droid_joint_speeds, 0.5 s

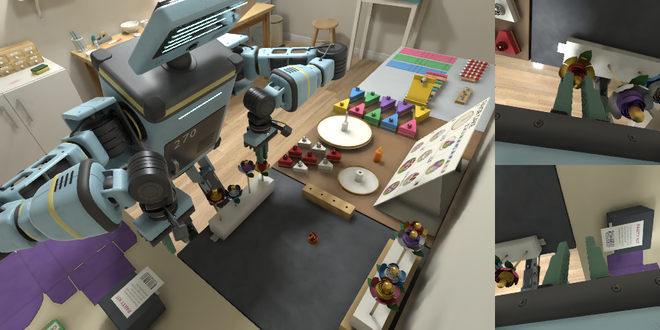R joints 132 70 -92 127 -76 98 -122, 380 -313 254, 1 0 -100, 0 -100 0, 24. L joints 119 30 -92 137 -87 87 -74, 300 93 169, 0 1 -100, -1 -100 -1, 13. Torso joints 433. Base. Camera 763 -462 819, -50 53 -68, 76 64 -7

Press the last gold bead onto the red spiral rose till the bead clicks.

[0.00, 0.00, 0.00, 0.00, 0.00, 0.00, 0.00, 0.78, -0.04, 0.00, -0.04, 0.02, -0.06, -0.02, 0.02, 1.00, 0.000, 0.000, 0.000, 0.000]
